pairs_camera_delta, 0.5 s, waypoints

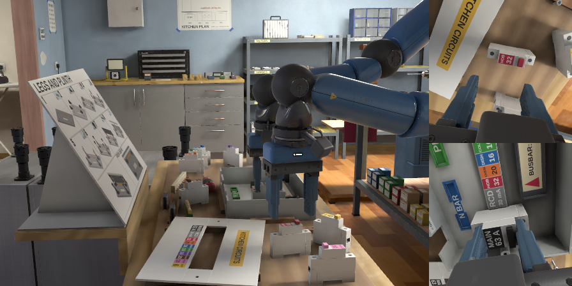R 128 98 1153, 2 98 20, 100 -2 4, 41. L 139 120 876, 2 98 20, 97 -6 22, 59. Base. Camera 414, -1 -98 -20

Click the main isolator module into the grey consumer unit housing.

R: position x=+1 y=+16 z=+4 rotation rx=+0.0 ry=-0.4 rz=+0.0 grip=-10 | L: position x=+0 y=+0 z=+0 rotation rx=+0.0 ry=-0.5 rz=-0.1
